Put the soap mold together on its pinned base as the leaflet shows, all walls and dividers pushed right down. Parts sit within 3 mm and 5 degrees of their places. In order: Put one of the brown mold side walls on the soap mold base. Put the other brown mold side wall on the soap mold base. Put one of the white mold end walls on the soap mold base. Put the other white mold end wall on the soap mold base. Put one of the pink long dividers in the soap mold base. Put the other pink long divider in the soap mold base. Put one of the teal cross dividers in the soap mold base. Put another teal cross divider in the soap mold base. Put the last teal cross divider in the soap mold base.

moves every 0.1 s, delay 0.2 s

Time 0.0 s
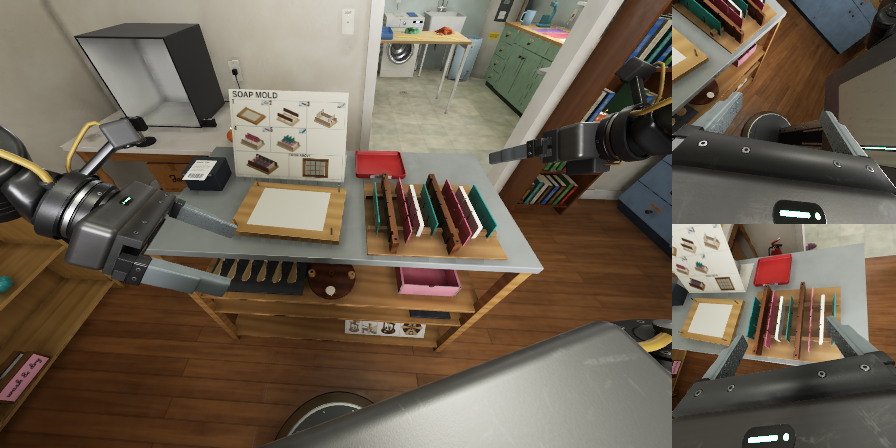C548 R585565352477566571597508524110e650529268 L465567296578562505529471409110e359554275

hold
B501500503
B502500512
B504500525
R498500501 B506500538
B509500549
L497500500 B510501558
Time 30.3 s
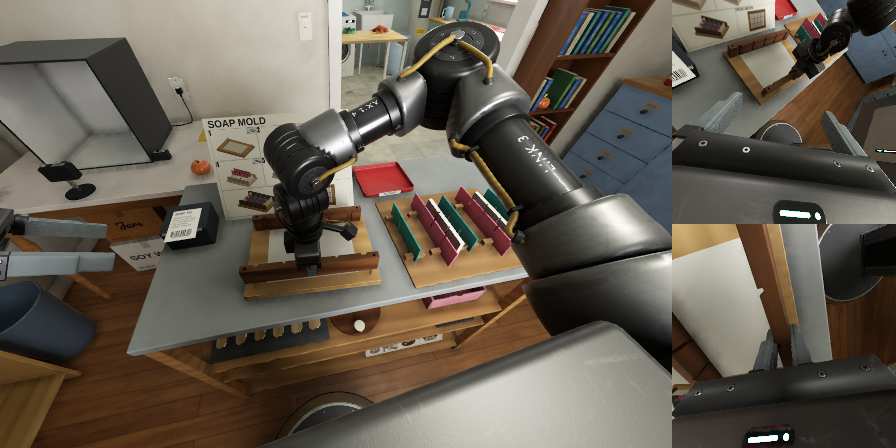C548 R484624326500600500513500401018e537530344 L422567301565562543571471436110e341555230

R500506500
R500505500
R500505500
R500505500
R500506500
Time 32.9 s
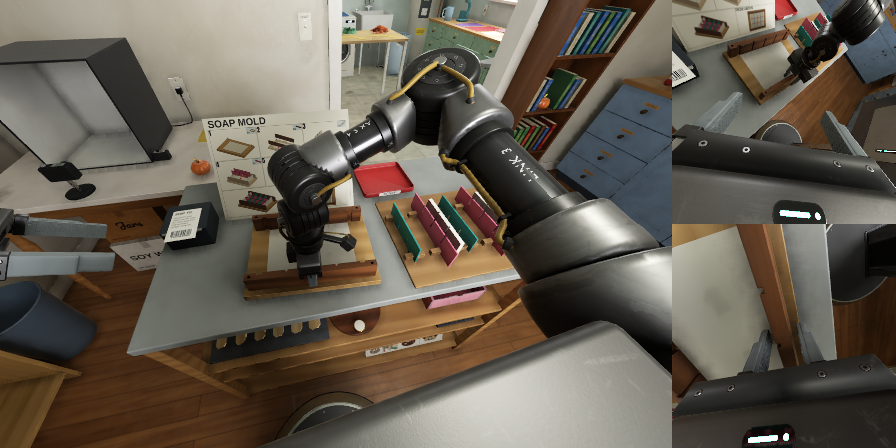C548 R484633326500600500514500401036e536537345 L422567301565562543571471436110e341555230

R500493500
R500485500
R500474500
R501465500500501500500
R505462502500503500500
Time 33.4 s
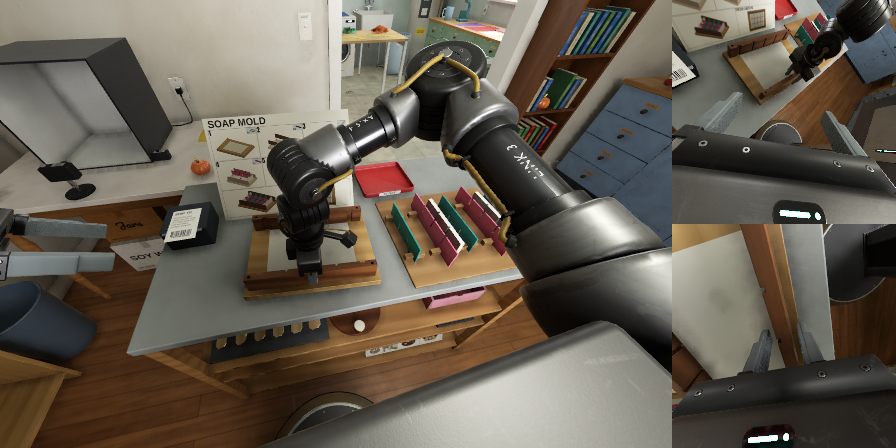C548 R485629326500600500514500401036e537535345 L422567301565562543571471436110e341555230

R513466505500506500494e519471495
R526475512500511500500e530470495
R539485518500517500500e543478498
R552493524499523500500e556493502
R560496528499527500500e563499501
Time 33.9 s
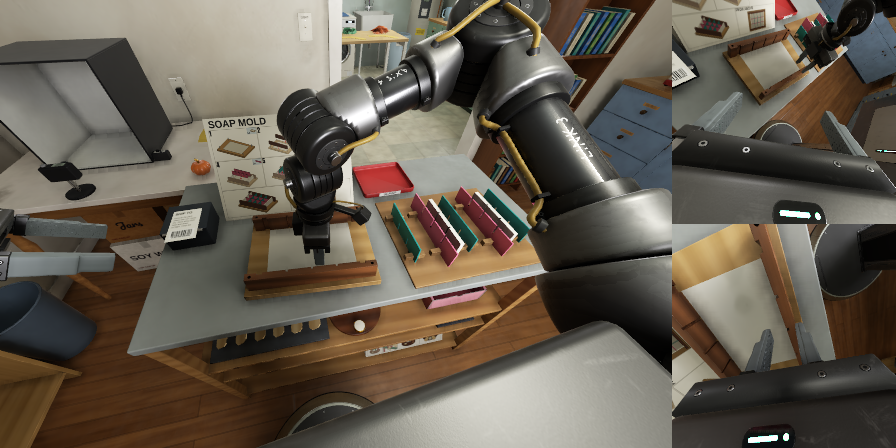C548 R492613330500600500502500400030e545521343 L422567301565562543571471436110e342555230

R564496530500529500500
R564497530500529500500
R563498529500528500500
R563499530500529499500e558502485
R564500530501529499500e552497480
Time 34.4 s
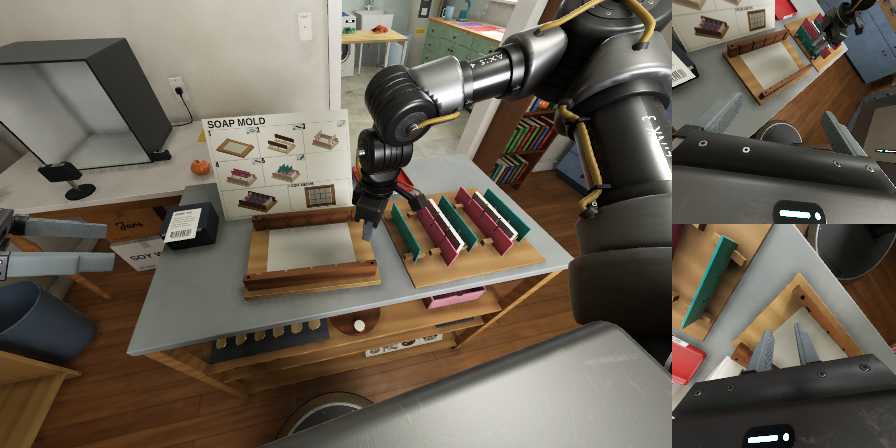C548 R522611344499600499456499410030e576520342 L422567301565562543571471436110e341555230

R563501530501529499500e548501480
R564502529500529500500e545507480
R564503529500529500500
R562505529500528500500
R556506527500525499500
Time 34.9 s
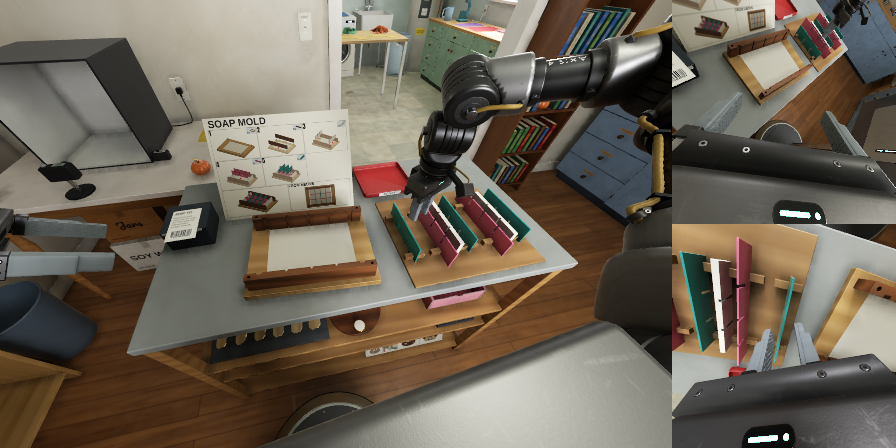C548 R557611361499600500415499447030e608523331 L422567301565562543571471436110e341555230

R546510522500521499500
R533513516501515499500
R518515509501509499500
R508514505
R502511502
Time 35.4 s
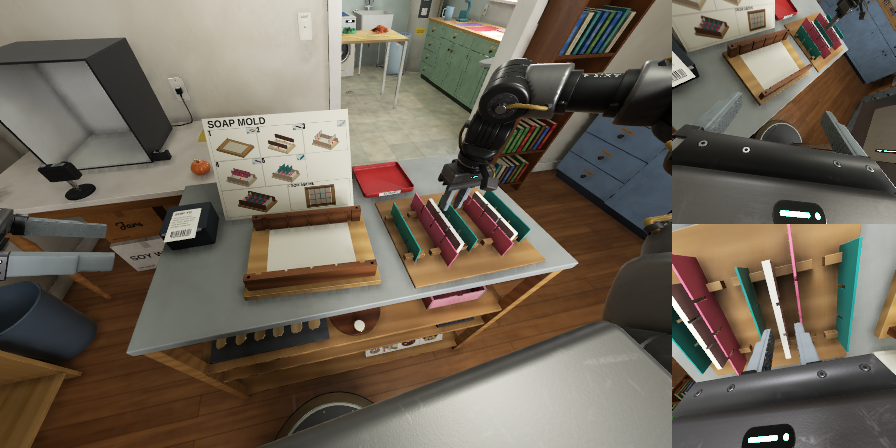C548 R577616370499600500403499477030e617529327 L422567301565562543571471436110e341555230

R500507501
R499504500
R500502500
R500501500
R500501500500501500500
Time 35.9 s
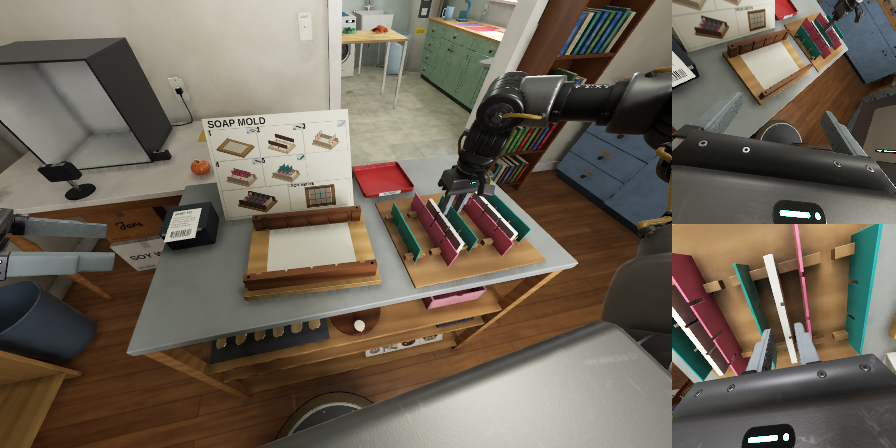C548 R578620371500600500402500478030e617532328 L422567301565562543571471436110e341555230

hold
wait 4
R499500500
hold
hold
hold
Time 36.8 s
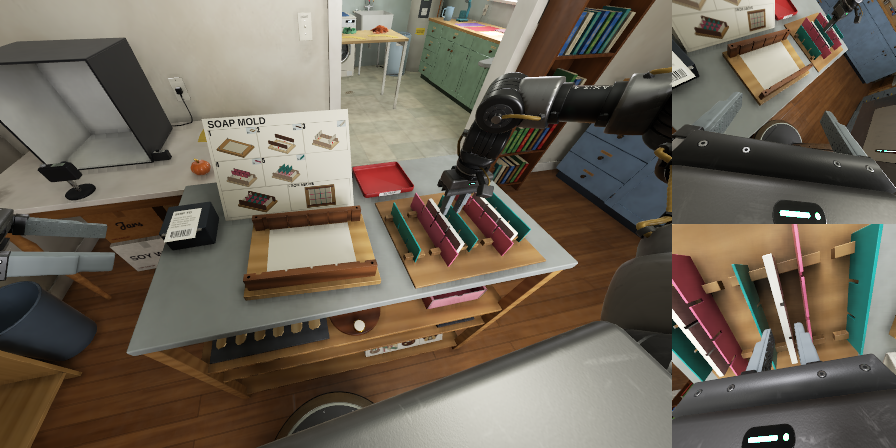C548 R578621371500600500402500479030e617532328 L422567301565563543571471436110e341555230

R500503500
R500508500
R500517500
R500524500
R500528500
R500527500
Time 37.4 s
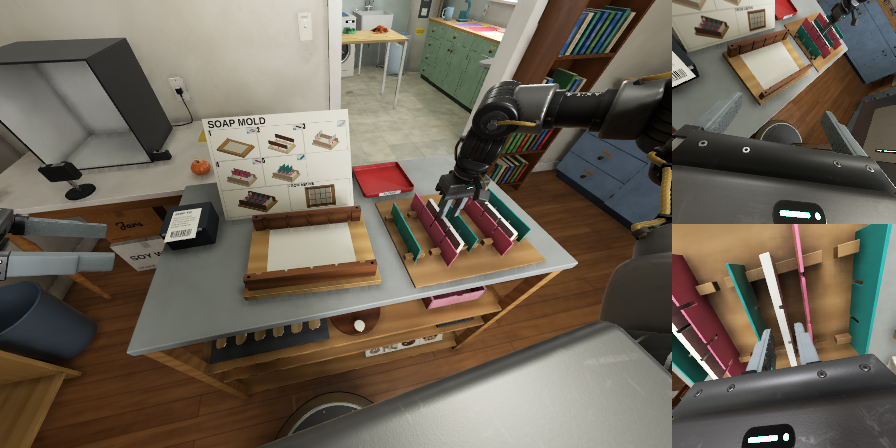C548 R578627371500600500402500479030e617536329 L422567301565562543571471436110e341555230

R500521500
R500513499
R500506500
hold
R500500500
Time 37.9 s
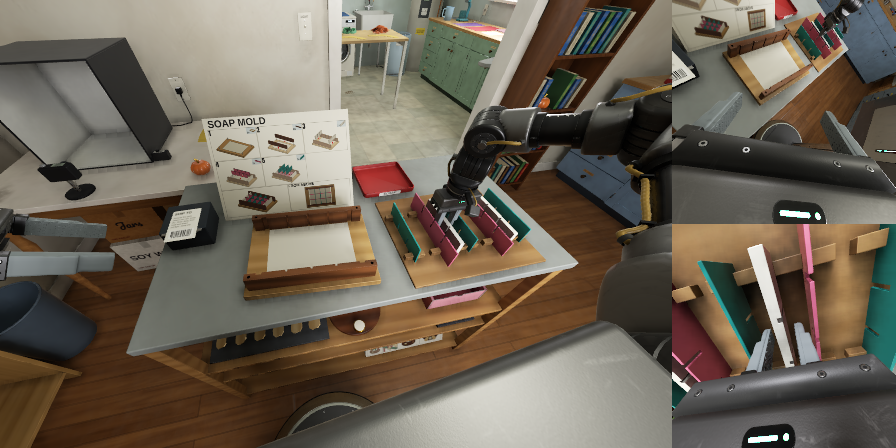C548 R578636371500600500402500479030e616540331 L422567301565563543571471436110e341555230

R500500500500500500470
hold
R500499500
hold
hold
hold
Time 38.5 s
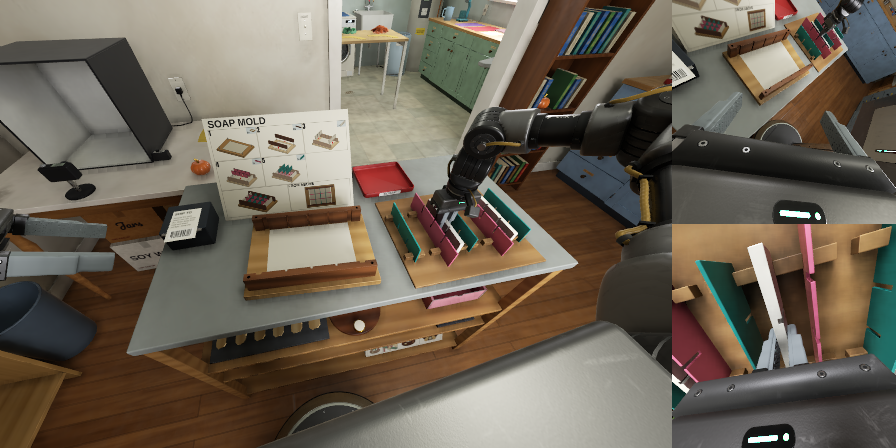C548 R578636371500600500402500479012e616541331 L422567301565563543571471436110e341555230

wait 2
R500495500
R500488499
R500476499
R500467499e502481494
R500459500e501477493
R499457499500499500500e500477493
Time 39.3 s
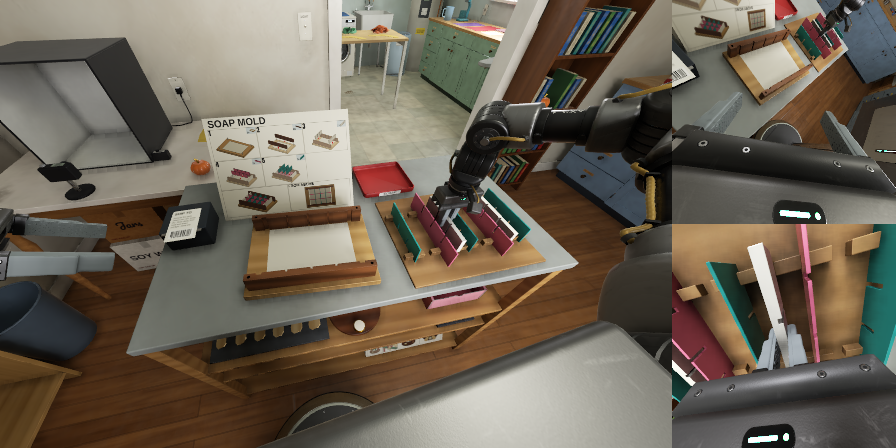C548 R578631371500600500402500479012e617539330 L422567301565563543571471436110e341555230

R493461499500496500500
R487469498499492500500
R477480496499485500500
R468489494500478500500
R459495492500472500500
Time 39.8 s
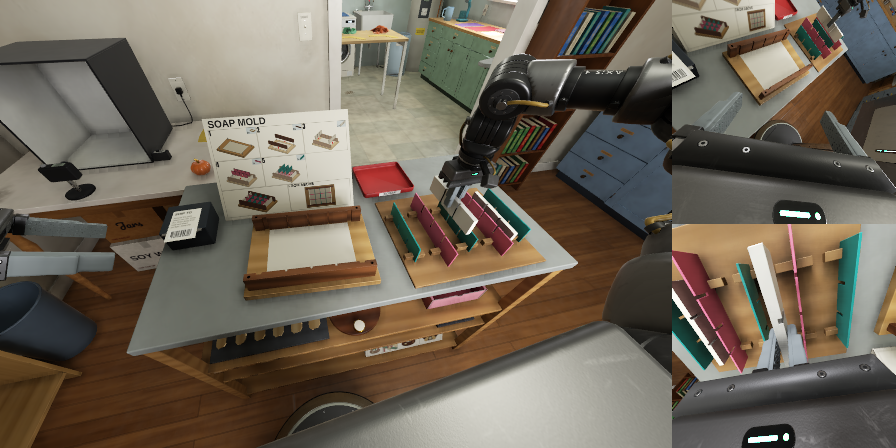C548 R575612371499600500404500474012e616528327 L422567301565562543571471436110e341555230

R456498491500469500500e473488513
R454498491500468500500
R454497491500469500500
R453497491500468500500
R454498491500468500500
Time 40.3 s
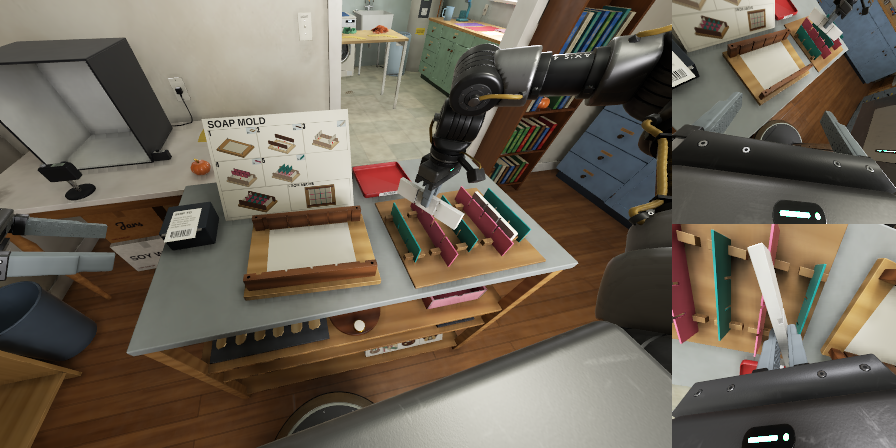C548 R556609367500600500426500432012e604523333 L422567301565563543571471436110e341555230

R454498491500468500500
R454498491500468501500e463491509
R453498491500468501500
R454497491500469500500
R454498491500469500500
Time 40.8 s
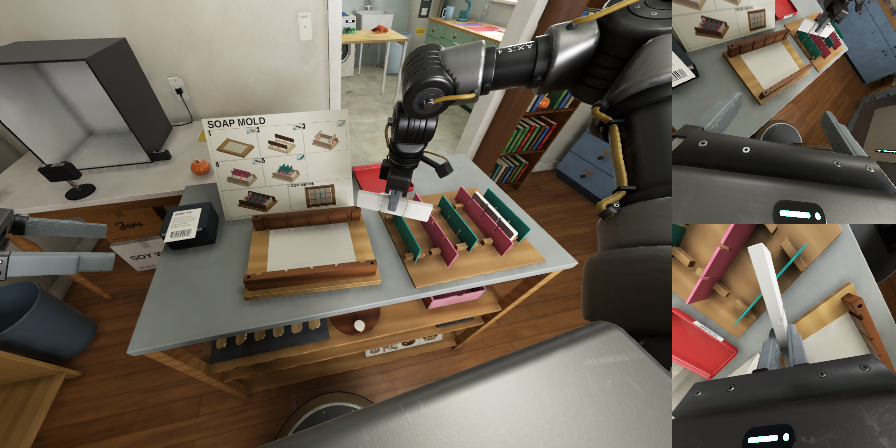C548 R532608362500600500474500403012e586519339 L422567301565563543571471436110e341555230

R454499492500468500500
R454500492500468500500e457495502
R453500491500468500500e456494499
R454501491500469500500e457495497
R454501491500468501500e457497496
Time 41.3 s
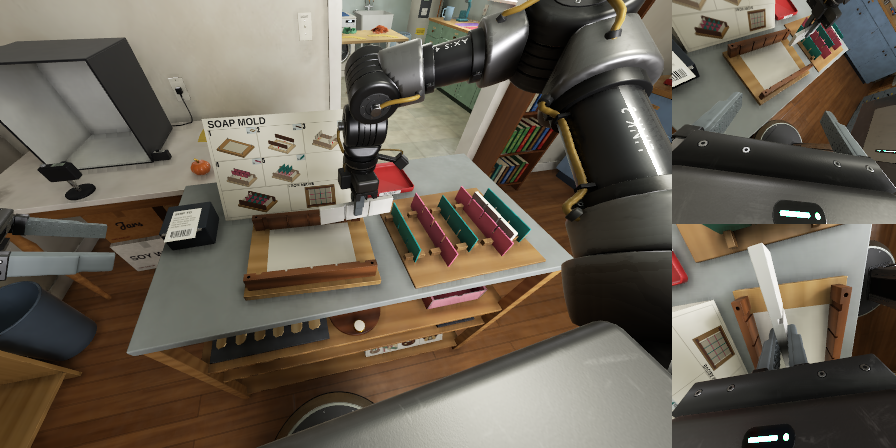C548 R509608358500600500530500405012e564516342 L422567301565563543571471436110e341555230

R454501491501468501500
R455501491501468501500
R454501491500469500500
R453501491500468500500
R453502491500468500500
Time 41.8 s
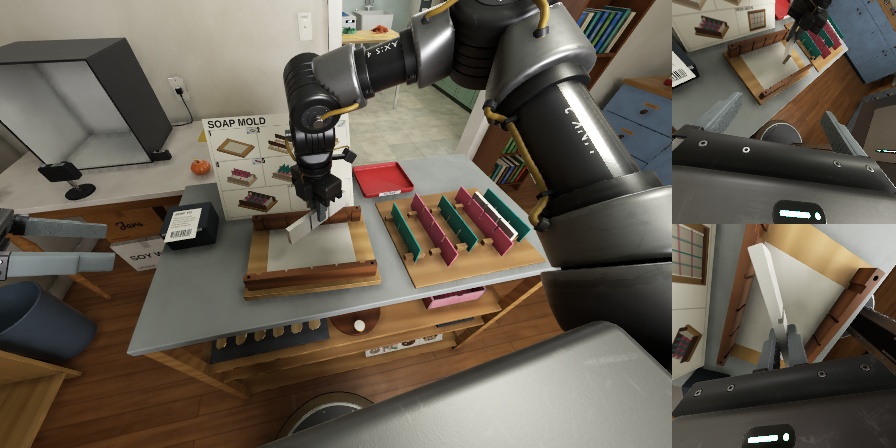C548 R486609353500600500576500435012e542515339 L422567301565563543571471436110e341555230

R454502491500468500500
R456502491500469500500e456501479
R459503492501471501500e460502479
R466507494501476501500
R474511495500482501500
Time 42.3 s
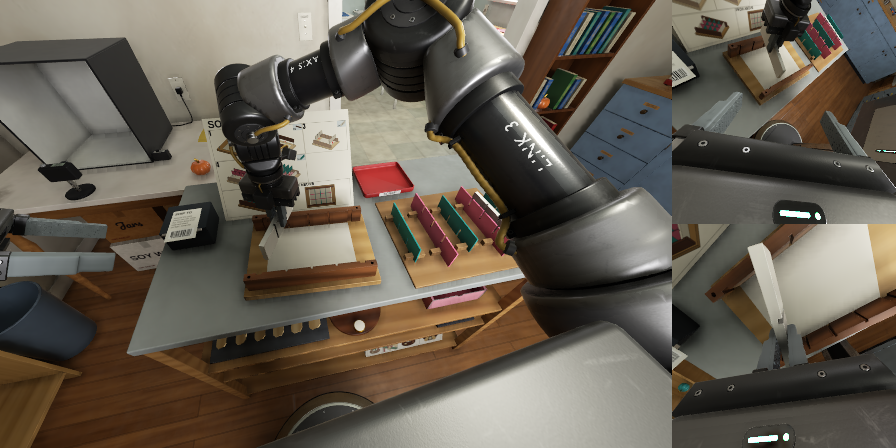C548 R462610348501600499599499486012e519516331 L422567301565563543571471436110e341555230

R485515498500490500500e486518499
R494516499500496500500
R499514500
R501509500
R501505499
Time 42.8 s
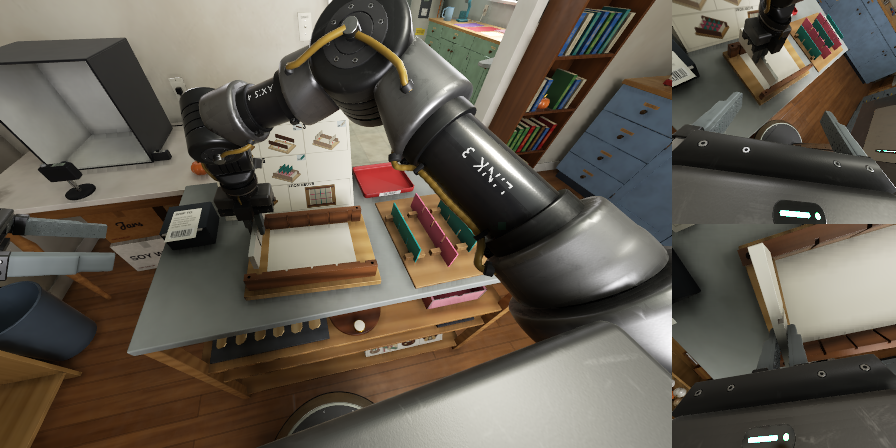C548 R451616346500600500599500513012e507522327 L422567301565562543571471436110e342555230

hold
R500501500
hold
hold
hold
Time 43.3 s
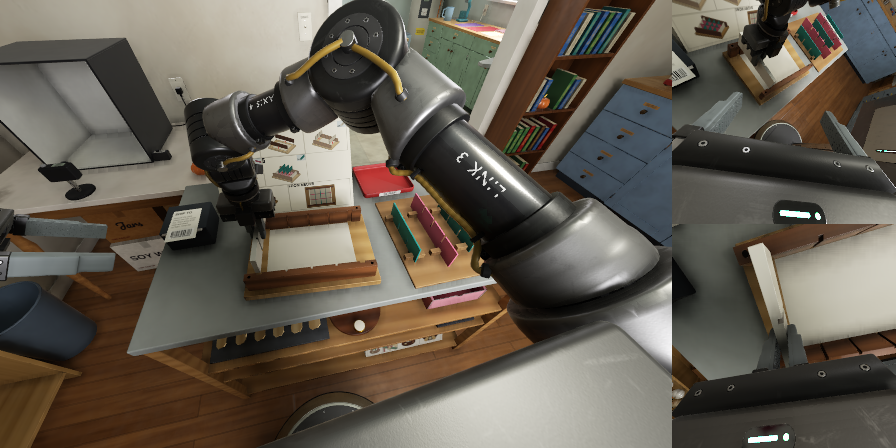C548 R451619346500600500599500513012e507524327 L422567301565562543571471436110e341555230

R501499500
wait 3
R500500500
R499500500
R499501500
R500502500
R501504500e501506503
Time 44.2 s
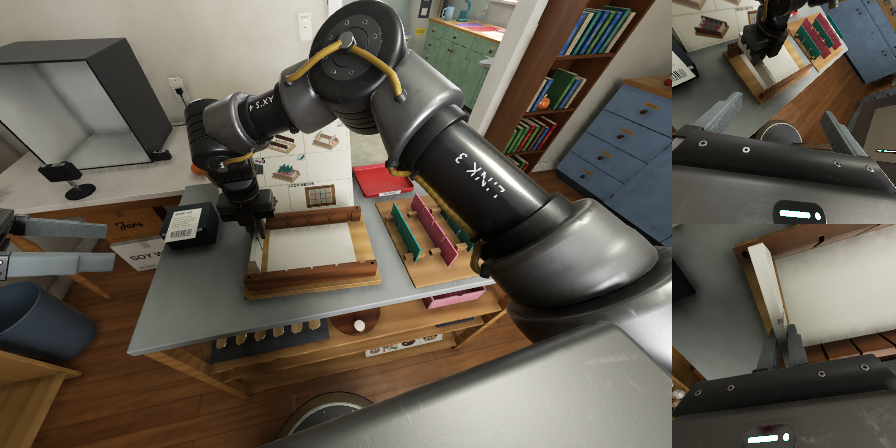C548 R450619346500600500599500513012e507525327 L422567301565562543571471436110e341555230

R501505500e501508504
R500506500
R500506500
R500506500
R500505500
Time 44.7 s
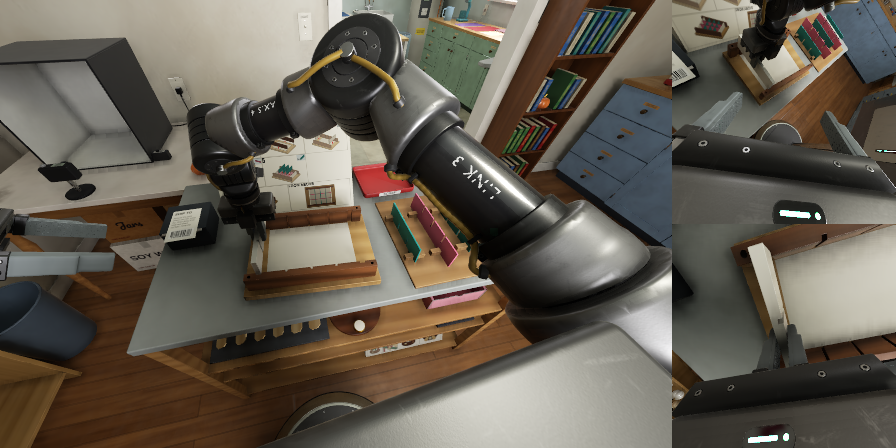C548 R450621346500600500599500513012e507527328 L422567301565562543571471436110e341555230

R500505500
R501506500
R500506500
R500506500
R500506500
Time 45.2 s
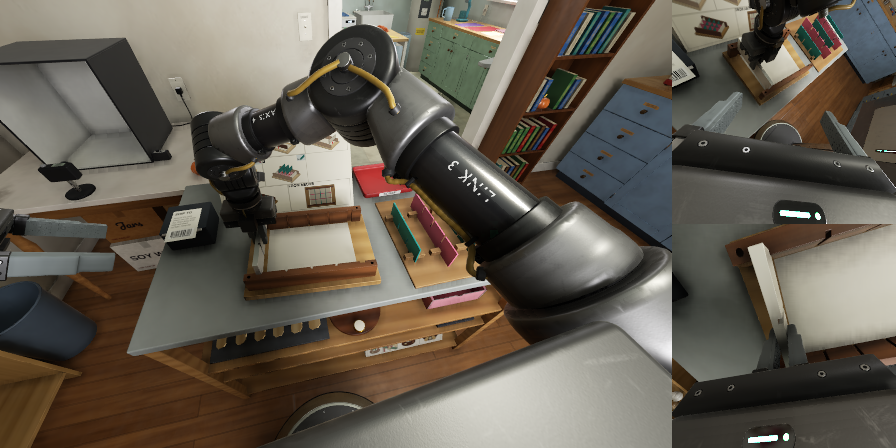C548 R450625346500600500599500513012e506530329 L422567301565562543571471436110e341555230

R501506500
R500505500
R500505500
R500506500
R500506500
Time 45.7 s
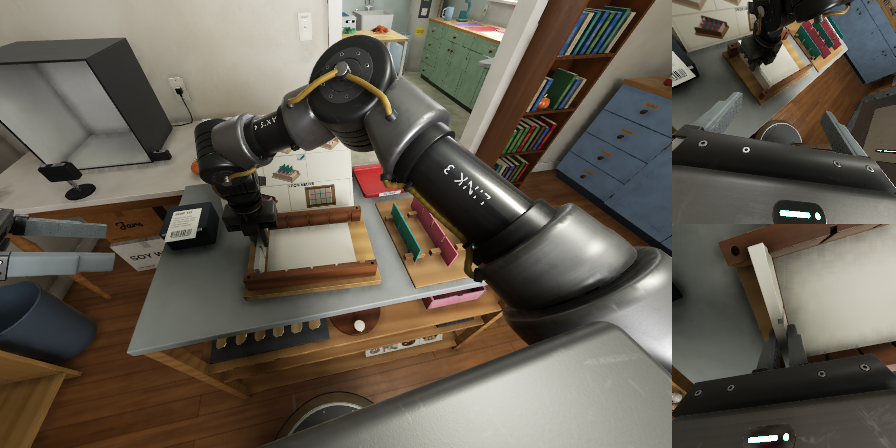C548 R450627346500600500599500513012e506532329 L422567301565562543571471436110e341555230

R500506500
R500505500
R500506500
R500506500e501509503
R500506500
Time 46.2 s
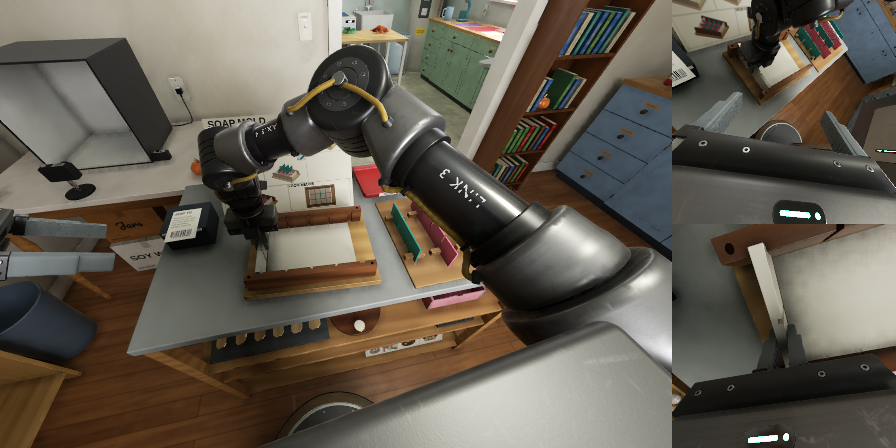C548 R450631346500600500599500513012e505534330 L422567301565562543571471436110e341555230

R501506501
R501505500
R500499500
hold
hold
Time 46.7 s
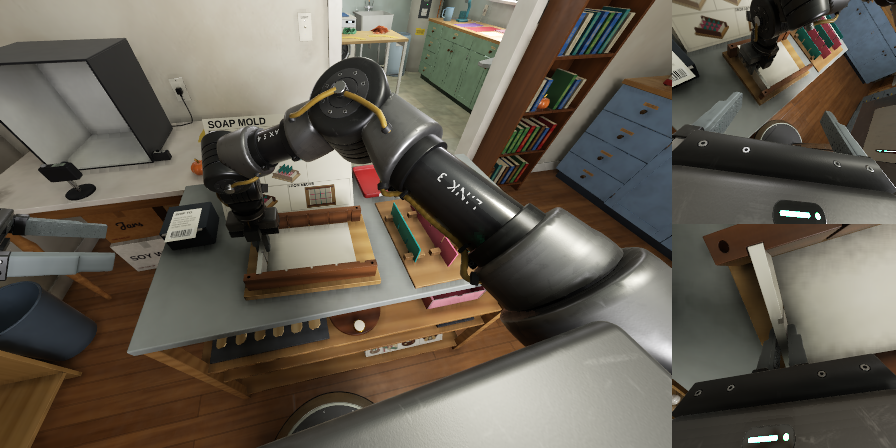C548 R450633347500600500599500513012e506537331 L422567301565562543571471436110e341555230

R500500500
hold
hold
R500500500500500500518
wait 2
R501500500
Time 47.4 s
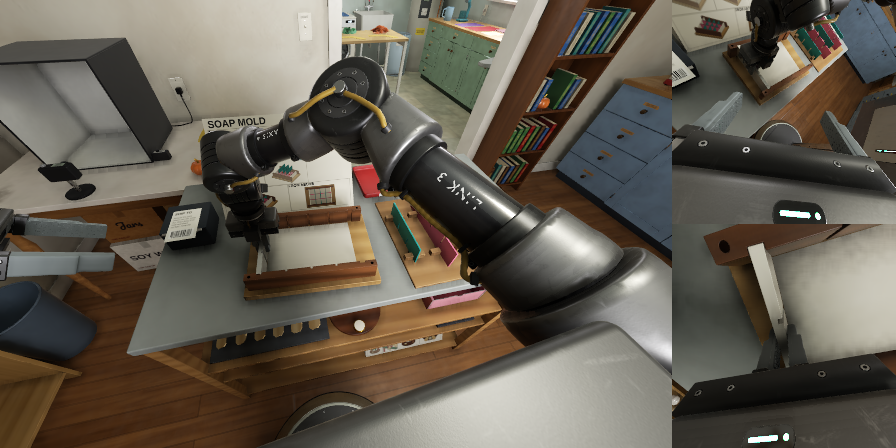C548 R450633346500600500599500514014e506537331 L422567301565562543571471436110e341555230

hold
R501497500
R500492500
R500481500
R500471500
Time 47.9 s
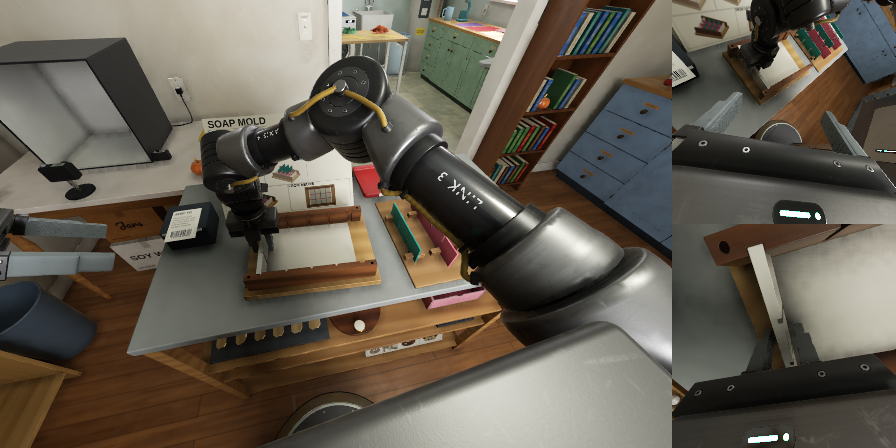C548 R450632346500600500599500514030e506536331 L422567301565562543571471436110e341555230

R503464500
R507462501
R517468503501500500500
R530478506502500500500
R545488509502499501500
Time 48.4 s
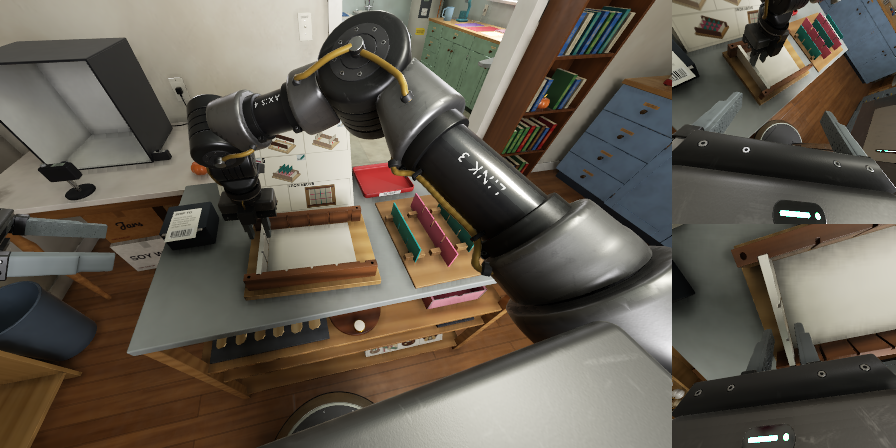C548 R452616347500600500599500513030e509527330 L422567301565562543571471436110e341555230

R557494512503499501500e555483519
R565497514503499500500e560485518
R567498514503499500500e561487514
R567498514504499500500
R567498513504499500500
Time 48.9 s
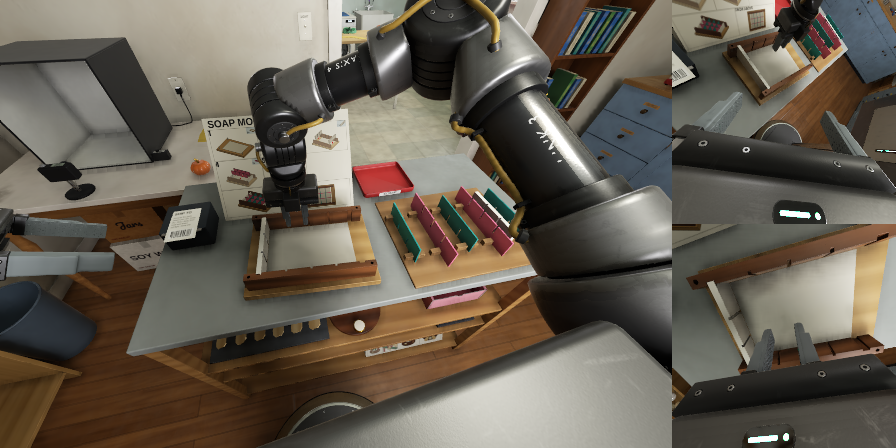C548 R481612353499600506599500515030e538516339 L422567301565562543571471436110e341555230

R568498513504499500500
R569498514503499501500
R569498514503499500500e565497494
R568498514504499500500
R567498514504499500500e566510489
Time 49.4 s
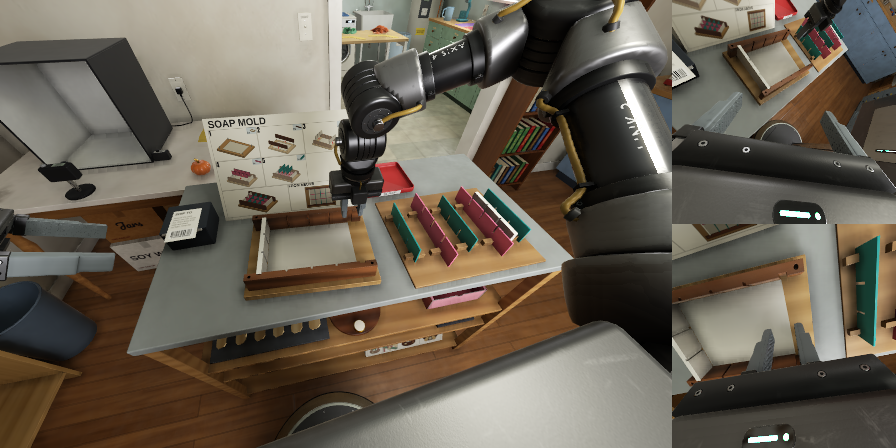C548 R512611359497599512599501517030e565514341 L422567301565562543571471436110e341555230

R567499514504500500500
R568501514504500500500
R568502514504499501500e563520476
R568502514504499501500e562526473
R568501514504499500500
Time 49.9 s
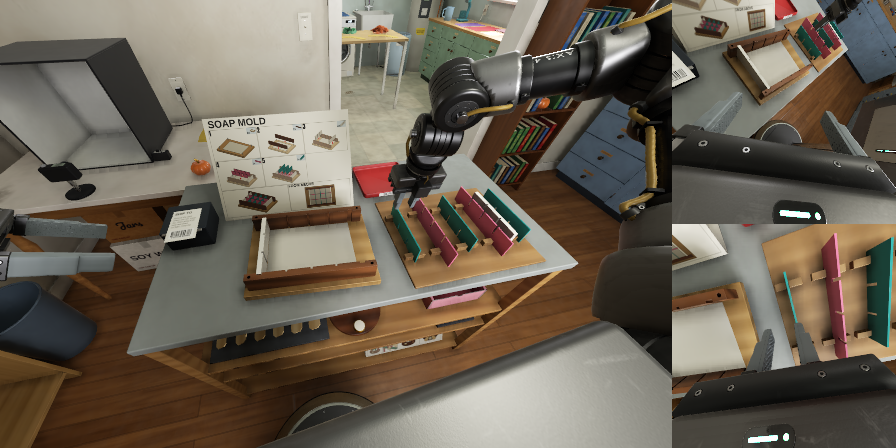C548 R546610367496598519598500518030e598518334 L422567301565562543571471436110e341555230

R568501514504499500500
R568502514504499500500
R567502513504500500500
R567502514504500500500e534520467
R565502514504499500500e528521470
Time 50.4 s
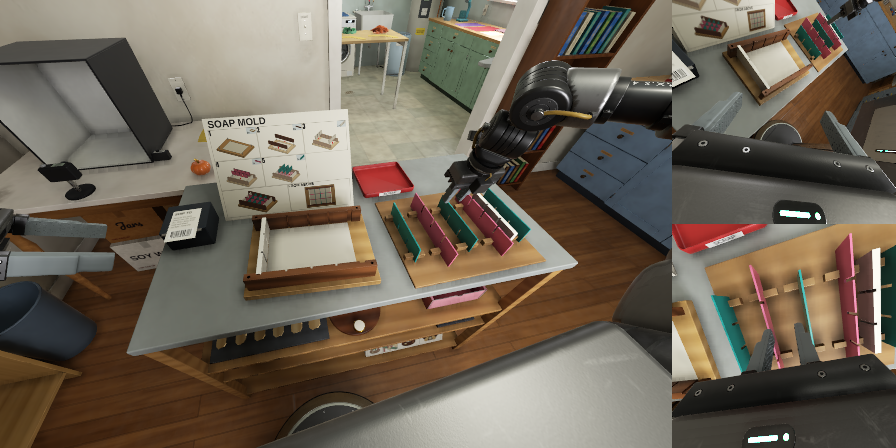C548 R581611374494596526598500520030e627531318 L422567301565562543571471436110e341555230

R563503514504499500500e523523474
R556506512504499500500
R545509509503500500500
R529513506502500500500
R515515504
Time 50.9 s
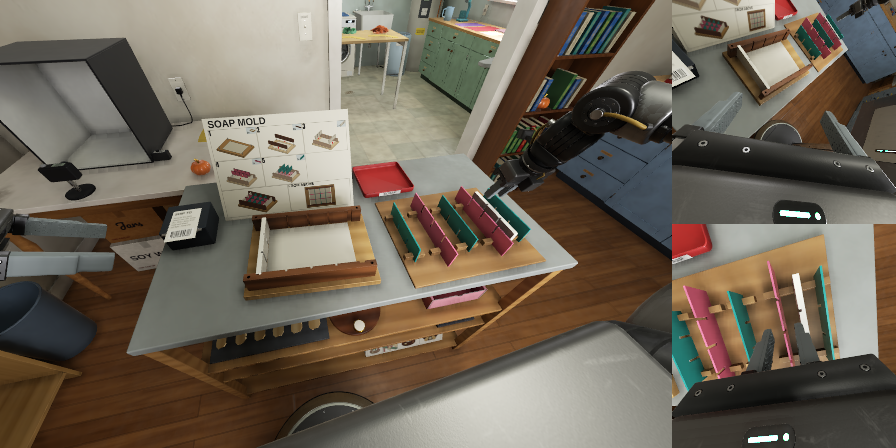C548 R612613381493595532598501522030e640542304 L422567301565562543571471436110e341555230

R505513503
R501509501
R500505500
R500503500
hold
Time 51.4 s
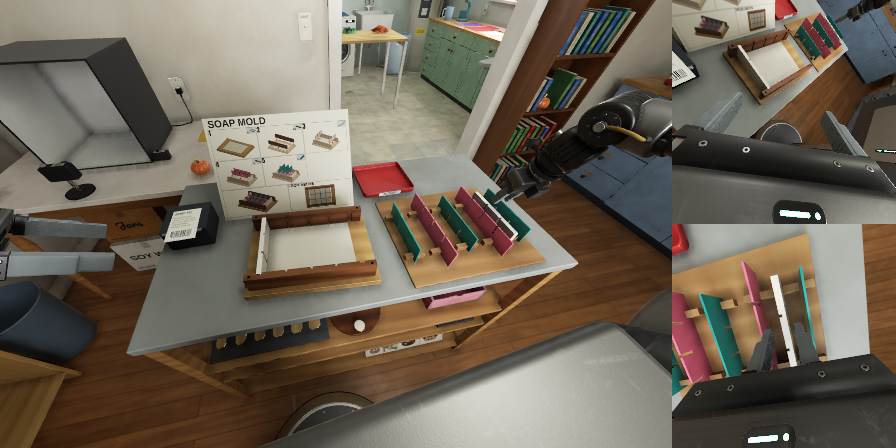C548 R618619382493594533598500521030e642546302 L422567301565562543571471436110e341555230

R499501500
hold
hold
hold
R500504500e501506500
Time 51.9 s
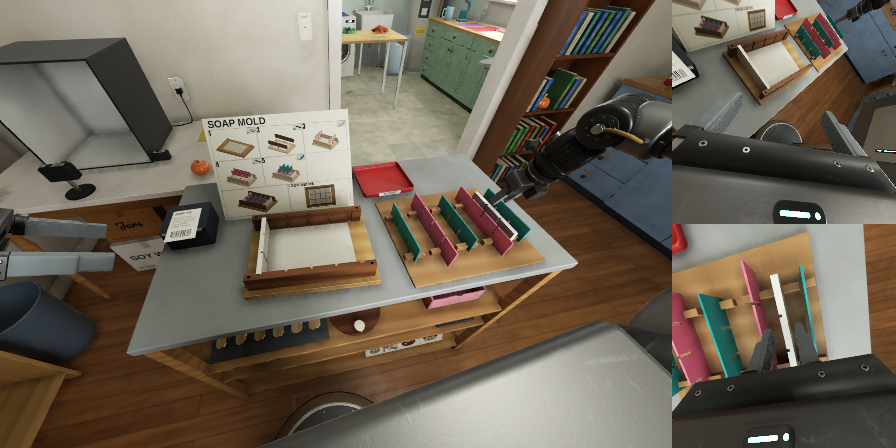C548 R618620382493594533598500521030e642546302 L422567301565563543571471436110e341555230

R500509500
R500517500
R500523501
R500527500
R500527500
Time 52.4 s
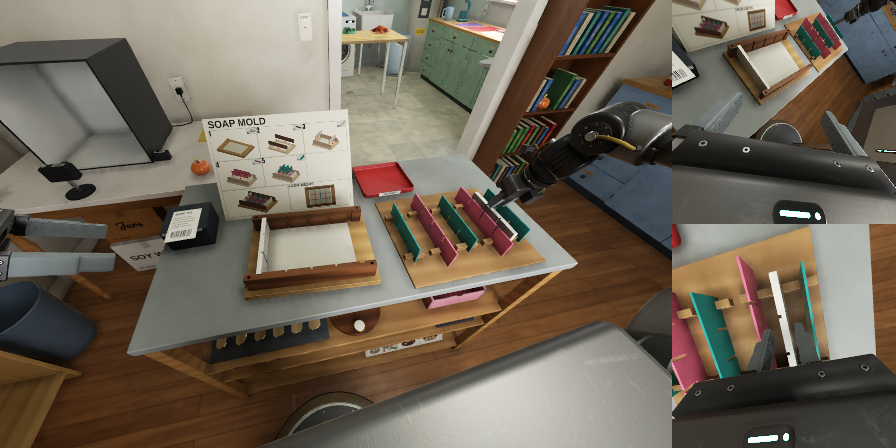C548 R617625382493594533598500521030e642548303 L422567301565563543571471436110e341555230

R500520500
R500513500
hold
hold
hold
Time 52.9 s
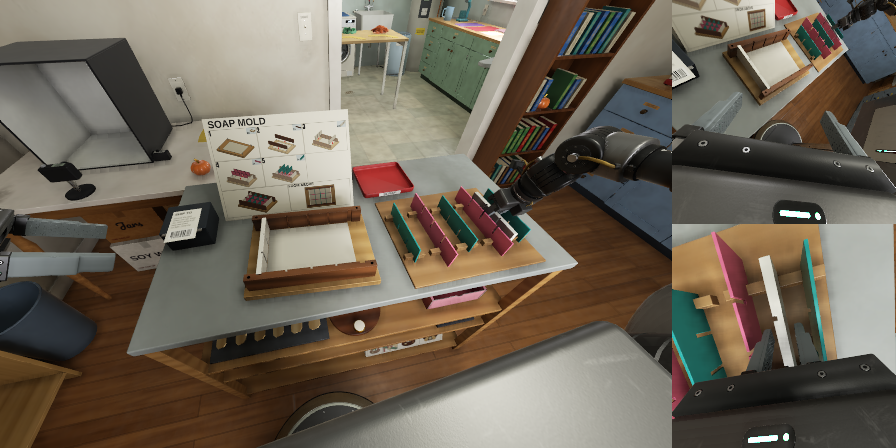C548 R617636382493594533598500521030e641551304 L422567301565563543571471436110e341555230

R500500500500500500470
hold
hold
hold
hold
hold
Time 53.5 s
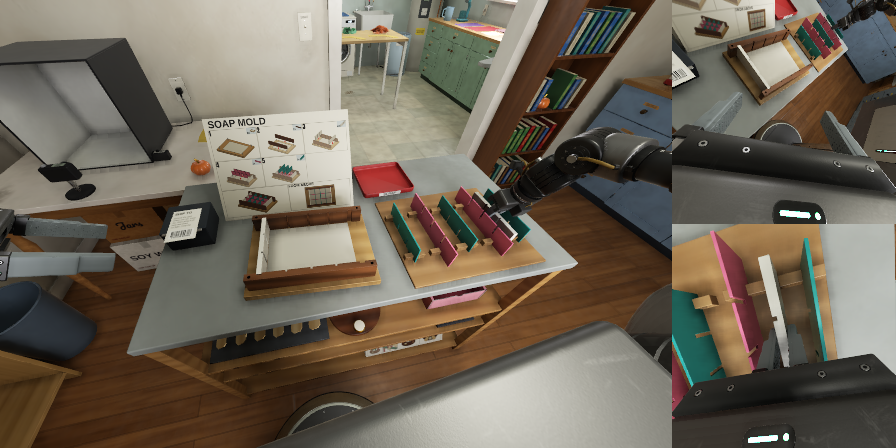C548 R617636382493594533598500521012e641551304 L422567301565563543571471436110e341555230

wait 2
R500495500
R500488500
R499476500
R499467500
R500459500
R499457499
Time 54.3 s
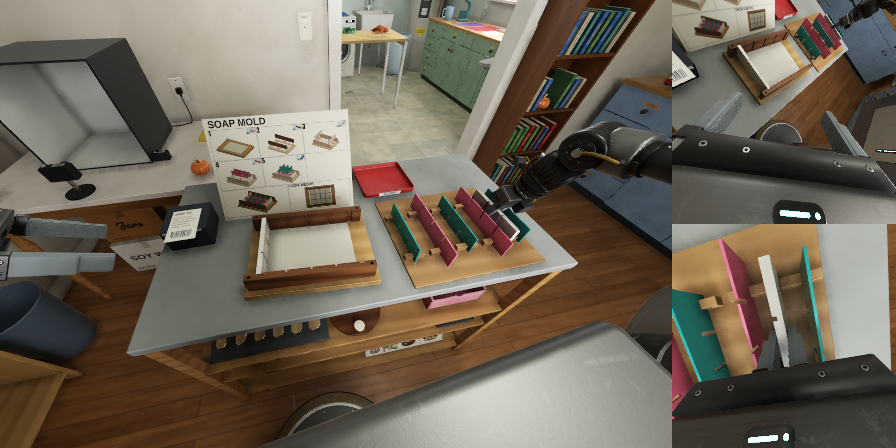C548 R617631382493594533598500521012e642550303 L422567301565563543571471436110e341555230

R492461497
R481468495
R466479492500501500500
R452488490
R440494486500501500500
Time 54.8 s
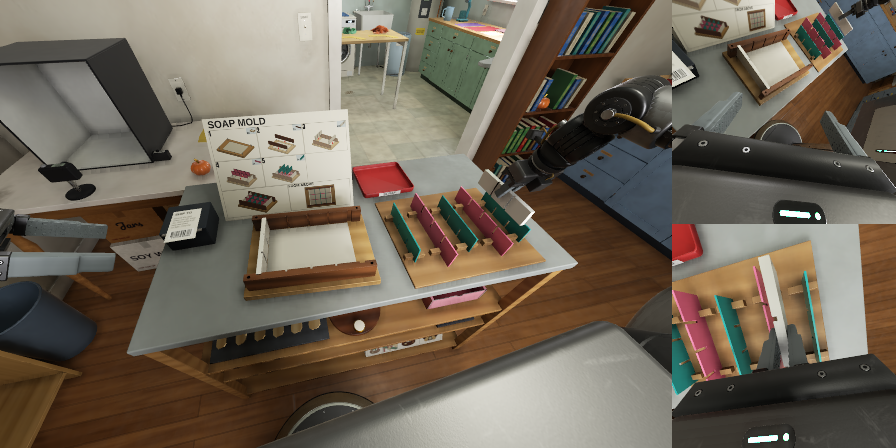C548 R614612381493594533598500521012e642546303 L422567301565563543571471436110e341555230

R433495484
R430496484500501500500e476482529
R429497484499501501500e467472533
R430498483499502501500e461471535
R430498483e455471536
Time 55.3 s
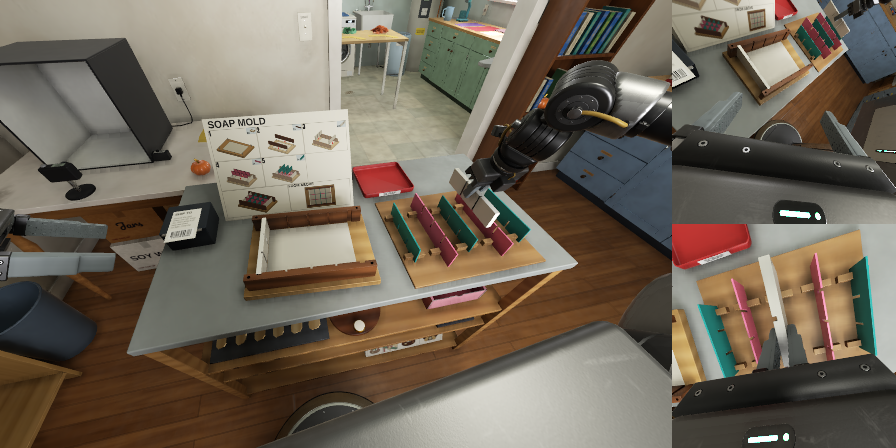C548 R585608375494594534598499519012e634540312 L422567301565563543571471436110e341555230

R430500483500501500500e448476538
R429501483500501500500e438470536
R430502484e432472532
R431502484500501500500e428477528
R433504483500502501500e429487524
